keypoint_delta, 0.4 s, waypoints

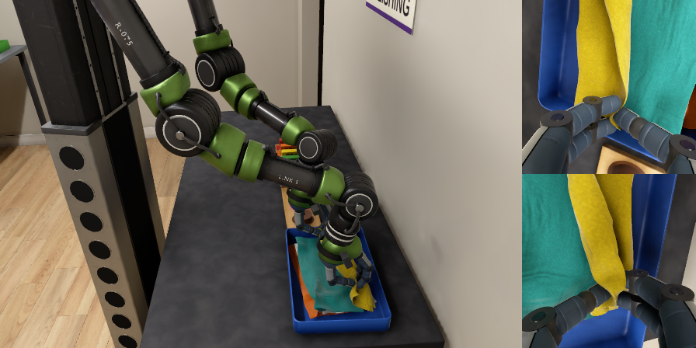R 173 689 693, 34 93 12, 91 -35 21, 0, tips 0 -5 141, 12 7 144, -12 9 145. L 125 678 865, 36 93 -1, -92 36 -14, 0, tips 0 12 142, 12 3 145, -12 1 143. Base. Camera 737, -2 50 86, 100 5 0

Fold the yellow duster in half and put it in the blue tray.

R479506501496502500496502501t500518490i500484492m500482491 L470513498497500501497501501t500479489i500517489m500514492 B500500500
